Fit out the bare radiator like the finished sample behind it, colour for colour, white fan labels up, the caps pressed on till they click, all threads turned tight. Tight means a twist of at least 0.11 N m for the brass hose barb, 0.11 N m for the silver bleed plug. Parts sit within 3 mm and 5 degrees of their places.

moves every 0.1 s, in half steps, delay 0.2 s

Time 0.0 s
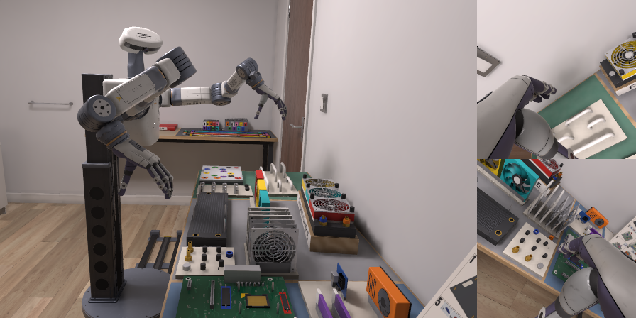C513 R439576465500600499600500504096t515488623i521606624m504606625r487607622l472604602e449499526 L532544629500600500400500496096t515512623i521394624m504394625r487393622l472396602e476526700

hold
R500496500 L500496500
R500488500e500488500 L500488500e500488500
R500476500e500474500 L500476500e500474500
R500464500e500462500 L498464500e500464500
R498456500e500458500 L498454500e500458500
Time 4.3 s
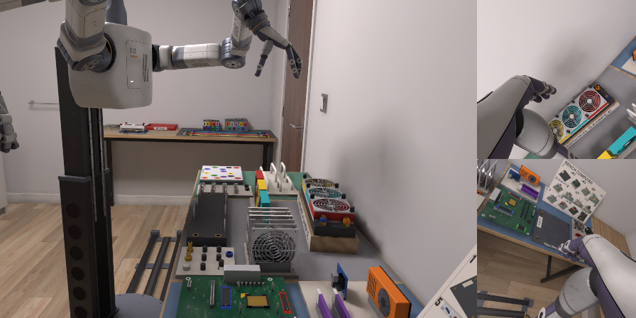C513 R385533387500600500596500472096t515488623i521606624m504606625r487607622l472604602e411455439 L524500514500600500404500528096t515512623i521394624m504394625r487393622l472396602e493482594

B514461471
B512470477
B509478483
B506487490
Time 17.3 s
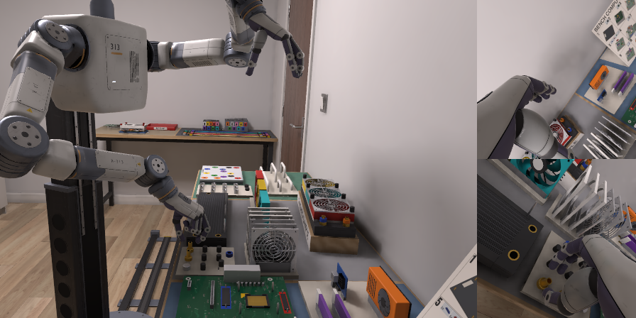C513 R465615482500600500600500503026t515527623i524568625m506569625r490540565l479539558e387541422 L516500471500600500408500539096t515512623i521394624m504394625r487393622l472396602e496482559

R500512500t500505500i500494500m500496500
R500526500t500506500
R500534500i500493500m500495500e504508508
R500530500t500504500i500494500m500495500
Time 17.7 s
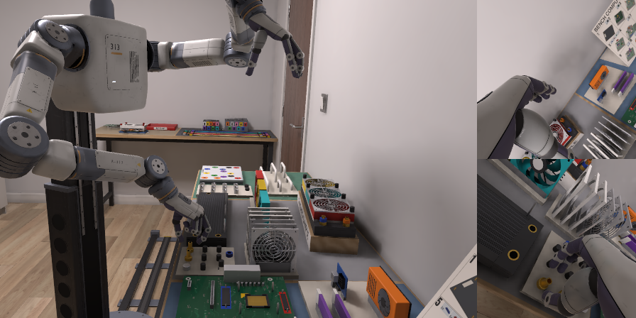C513 R465617482500600500600500503029t515525624i523568626m506570625r490540566l479539560e387542423 L516500471500600500408500539096t515512623i521394624m504394625r487393622l472396602e496482559

R500518500t500504500i500494500m500495500
Rt500504500i500493499m500495500
Rt500504500i500493499m500495500
Rt500499500i500499500m500495500
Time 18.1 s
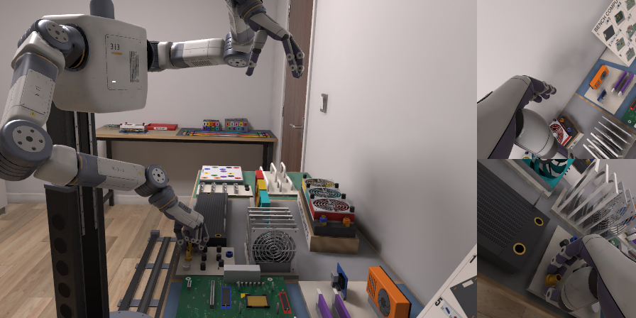C513 R465622482500600500600500503017t515530624i524561626m506563625r490540566l479539560e388543424 L516500471500600500408500539096t515512623i521394624m504394625r487393622l472396602e496482559

Rm500495500
R502498500t501506499i499496499m500499499
R506476504500498500500t502514497i499492498m500497498r500500498l500500498
R515454513500496500500t502519495i498490497m500495497r500500497
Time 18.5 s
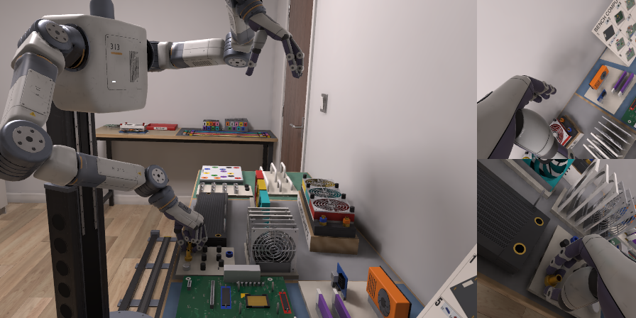C513 R465622482500600500600500503015t514529625i524559626m506559626r490540566l479539560e388543424 L516500471500600500408500539096t515512623i521394624m504394625r487393622l472396602e496482559

R539446534500490500500t502517495m500494497l501500497
R562450557500484500500i498490496m500492497r500500497
R575456569500480500500r500500497l501501498e587494528
R573466567500480500500r500500497l500500498e585492532
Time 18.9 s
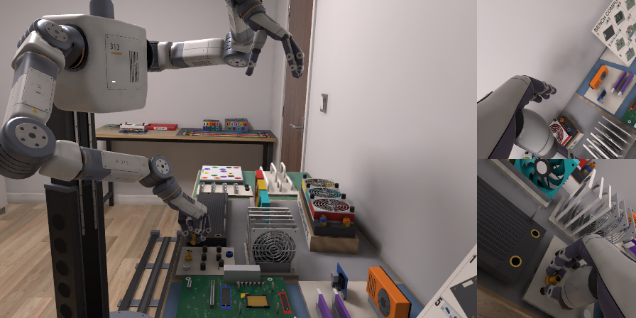C513 R471613488500600500600500509011t514532625i524558626m506559625r490540563l479539557e396542425 L516500471500600500408500539096t515512623i521394624m504394625r487393622l472396602e496482559

R550500546500488500500t502518494r500500497l500500498e555502532
R525532525500494500500t502516495i498492498l500500498
R506530508i498492497r500501497l500501498
R500512500t503518494i498491497m499491496l500501498
